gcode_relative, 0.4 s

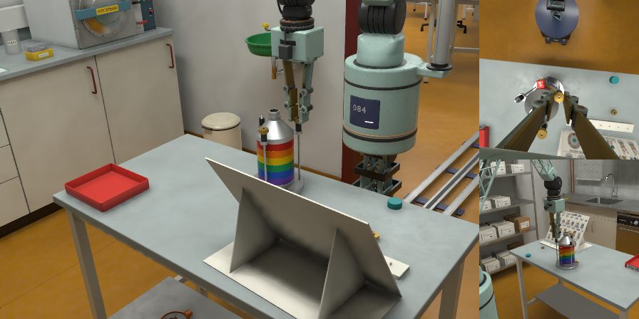R 690 94 233, 0 0 -100, 4 100 0, 24. Base. Camera 1793 890 756, -66 -62 -44, -66 75 -6

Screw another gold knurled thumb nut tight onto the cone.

G91 G1 X0.0 Y0.0 Z0.0 A0.0 B0.0 C-16.9 S15.9
